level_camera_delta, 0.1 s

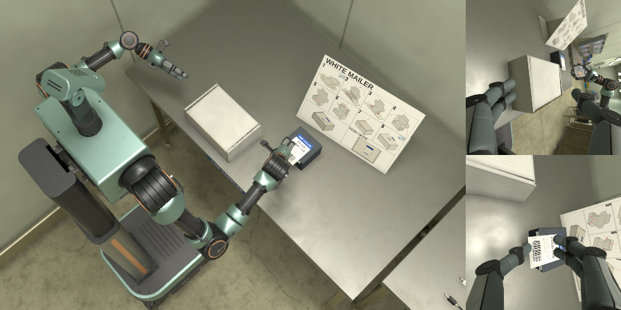R 116 1719 767, 15 77 62, 65 -55 52, 34, tips 0 -27 145, 12 24 147, -12 24 147. L -257 1679 1066, 80 48 -36, 25 -81 -52, 89, tips 0 54 145, 12 -52 147, -12 -53 147. Base. Camera 2672, -3 92 40, 100 4 0

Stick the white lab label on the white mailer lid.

R520502491500499489490t500504499i500495499m500495499 L500500500500500500501t500500500i500500500m500500500 B500500500
